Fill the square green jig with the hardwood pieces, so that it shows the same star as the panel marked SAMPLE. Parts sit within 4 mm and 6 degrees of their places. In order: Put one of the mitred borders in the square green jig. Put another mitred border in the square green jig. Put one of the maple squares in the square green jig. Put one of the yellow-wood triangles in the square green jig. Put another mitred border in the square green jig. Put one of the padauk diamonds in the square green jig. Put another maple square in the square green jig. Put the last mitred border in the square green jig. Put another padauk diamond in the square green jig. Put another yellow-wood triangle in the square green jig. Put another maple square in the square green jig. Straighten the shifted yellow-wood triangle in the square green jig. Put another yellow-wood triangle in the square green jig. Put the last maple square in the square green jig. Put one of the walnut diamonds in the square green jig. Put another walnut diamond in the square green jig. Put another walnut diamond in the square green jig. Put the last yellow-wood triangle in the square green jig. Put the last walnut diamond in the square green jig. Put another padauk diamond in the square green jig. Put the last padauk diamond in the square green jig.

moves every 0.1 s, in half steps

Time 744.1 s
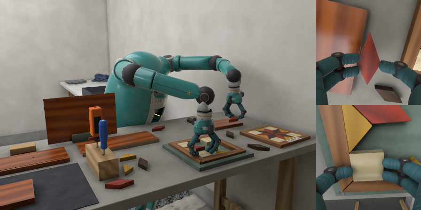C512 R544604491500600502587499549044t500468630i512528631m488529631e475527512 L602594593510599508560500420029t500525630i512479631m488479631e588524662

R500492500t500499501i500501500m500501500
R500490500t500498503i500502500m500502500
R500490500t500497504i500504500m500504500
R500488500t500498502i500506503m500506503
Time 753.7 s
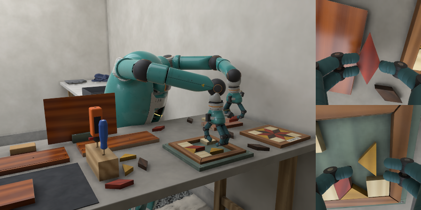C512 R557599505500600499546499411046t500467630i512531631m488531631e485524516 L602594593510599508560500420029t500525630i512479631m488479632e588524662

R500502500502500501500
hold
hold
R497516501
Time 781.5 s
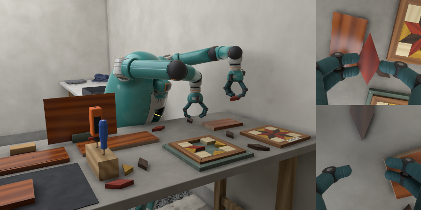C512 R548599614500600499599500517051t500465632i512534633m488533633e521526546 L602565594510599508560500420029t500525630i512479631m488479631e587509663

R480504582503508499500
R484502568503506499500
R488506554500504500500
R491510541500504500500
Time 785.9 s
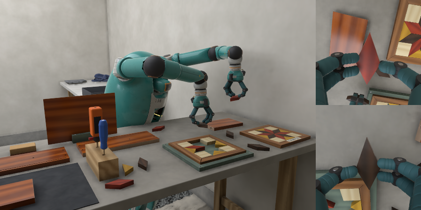C512 R552595563504600494586499551029t500475630i512521630m488521631e494520521 L602565594510599508560500420029t500524630i512478632m488478632e587509663

R512500397495482497500
R512502397496480500500e460494480
R513502395496480500500e469496486
R513504395497482498500e468500487
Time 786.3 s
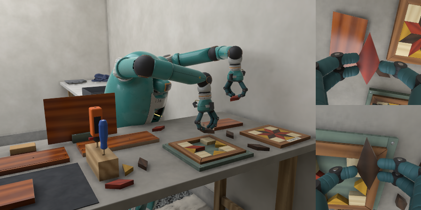C512 R555596540507599492577500563029t500475630i512521630m488521631e485519516 L602565594510599508560500420029t500524630i512478632m488478632e587510663

R512504397498482496500
R510504400497482498500
R509506405497482498500
R512504416497484498500
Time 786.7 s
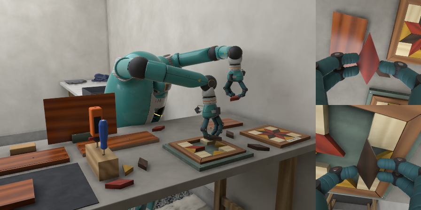C512 R558597518510599492568499573029t500475630i512521630m488521631e480521514 L602565594510599508560500420029t500524630i512478632m488478632e587509663

R509504428497486498500
R506504445498490499500
R505502458498492499500
R504500479
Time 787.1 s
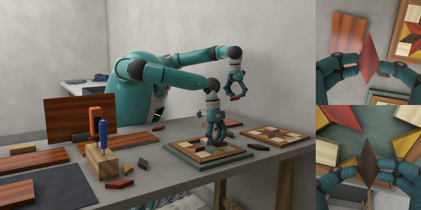C512 R560598505512599492562499579029t500475630i512521630m488521631e481523514 L602565594510599508560500420029t500524630i512478632m488478632e587509663

hold
hold
hold
R493506503
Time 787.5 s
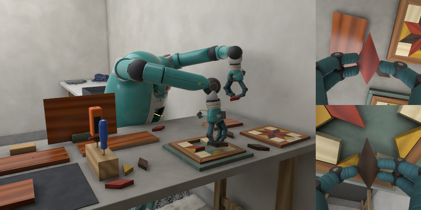C512 R560598504512599491561500579029t500475630i512521630m488521631e481523514 L602565594510599508560500420029t500524630i512478632m488478632e587509663

R488514509502498501500
R490516508
R498512503
R499508502 Lt500487493i500512493m500512494
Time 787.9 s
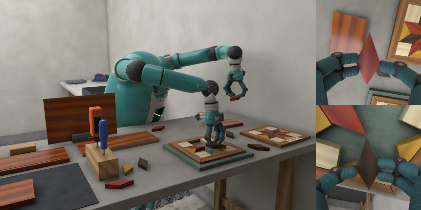C512 R558600506511599492561499580029t500475630i512521630m488521631e479524514 L602565594510599508560500420029t500524630i512478632m488478632e587509663

R498508503
R498508503
R499508502
R500508500e503498499
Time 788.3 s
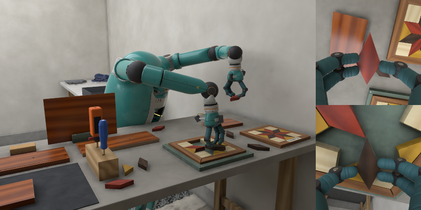C512 R558602506511599492561499580029t500475630i512521630m488521631e479525514 L602565594510599508560500420029t500525630i512479631m488478631e587509663

R502510497502500501500e508500502
R507510493509502512500e530510512
R511506490518502520500e555516522
R508508495514500516500
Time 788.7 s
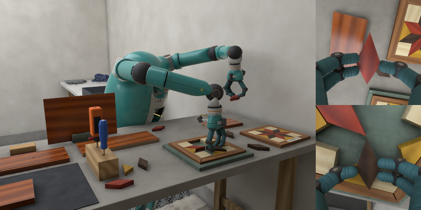C512 R559605505503600499561499579029t500475630i512521630m488521631e486527516 L602565594510599508560500420029t500525630i512479631m488478631e587509663

hold
hold
hold
Rt500511495i500491497m500491497 L496520488
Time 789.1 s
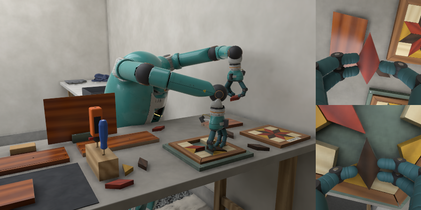C512 R559604505501600501561499579029t500475630i512521630m488521631e488527517 L602565594511599508560500420029t500525630i512479631m488478631e587509663

R500500500t500504498i500497499m500497499 L492542474
R500498500t500499500i500501500m500501500 L487558464
R500496500t500497500i500502500m500502500 L484562457500498500500
R500494500t500496500i500504500m500504500 L484568457
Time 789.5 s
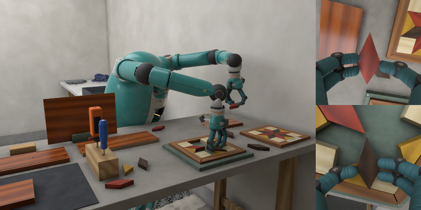C512 R559604505501600501561499579030t500474630i512522631m488522631e488527517 L599576586510599509561501421029t500525630i512479631m488478631e585516655

R500492500t500493500i500508500m500508500 L485568456
R497482501t500495500 L485564460
R490472501t500497500 L488554467
R470472503499502502500 L491542473
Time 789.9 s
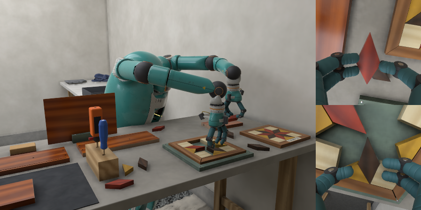C512 R558600505501600501561499579044t500468630i512529631m488529631e486525516 L597590577510599509561501421029t500525630i512479631m488479631e580524646

R452478506t500501500 L492532479
R449478506499502502500t500501500 L495518490
R459476505
R479484504500502500500
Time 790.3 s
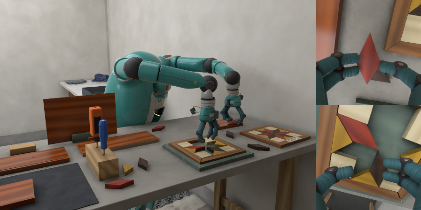C512 R548595506500600499562500578044t500469630i512530631m488529631e476521513 L595594574510599508561500421029t500525630i512479631m488479631e577527643

R494494501
R500500500502500501500
hold
hold
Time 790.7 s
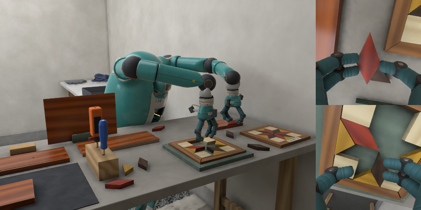C512 R548594506500600500563500578044t500469630i512530631m488529631e475520512 L595595575510599508561500421029t500525630i512479631m488479631e578527643

B500500499
B502501492
B505502480
L501500498 B509504466
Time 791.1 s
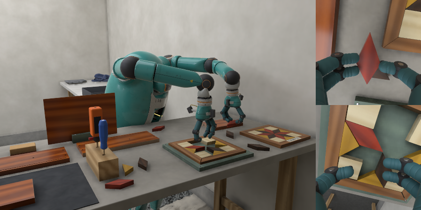C512 R544594504500600500565500576044t500469630i512530631m488529631e472520512 L594594571511599508559500419029t500525630i512479631m488479631e578527640

B512505453
B514505442
B516506434
B518507430
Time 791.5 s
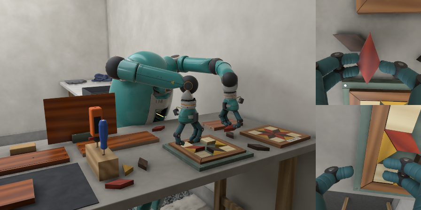C512 R525594492500600500577500564044t500469630i512530631m488529631e455520513 L586594550512599506544500410029t500525630i512479631m488479631e581527620

B518507428
B518506430
R500500500 B517506434
B515506442
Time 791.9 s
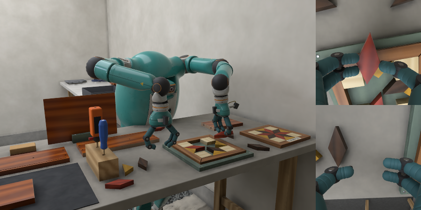C512 R499594482500600500589500546044t500469630i512530631m488529631e435520517 L570594525513599504524500403029t500525630i512479631m488479631e581527595

B511505452
B508503465
B505502478
hold
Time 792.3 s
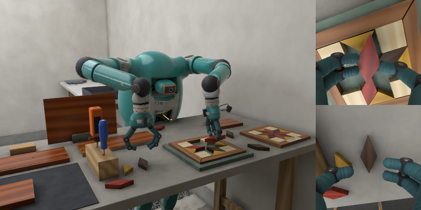C512 R484594479500600500593500536044t500469630i512530631m488529631e424520522 L560594514513599502512500401029t500525630i512479631m488479631e578527582

hold
hold
hold
hold
hold
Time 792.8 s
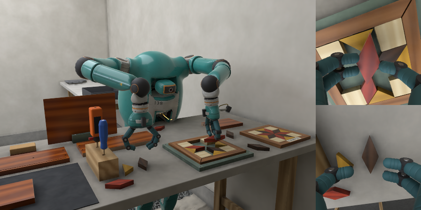C512 R484594480500600500594500535044t500469630i512530631m488529631e424520522 L560594514513599502512500401029t500525630i512479631m488479631e578527582

hold
R503520499 L504508498500502500500
R503540499 L510516495500504500500
R504550500 L510520495501504503500
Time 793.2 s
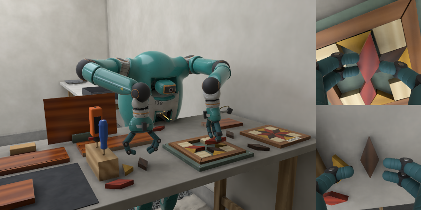C512 R484599480500600500593500535044t500469630i512530631m488529631e425522521 L561596514513599502511500401029t500525630i512479631m488479631e578528582

R504546498 L508514495501504503500
R503540499 L504512498
R502530501 L500510500
R500516500 L493508500
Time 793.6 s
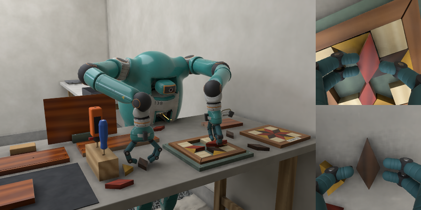C512 R485608479500600500594500535044t500469630i512530631m488529631e427527521 L561599513512599502509501400029t500525630i512479631m488479631e578530582

L489506498
L492508498
L497508501
L502510501
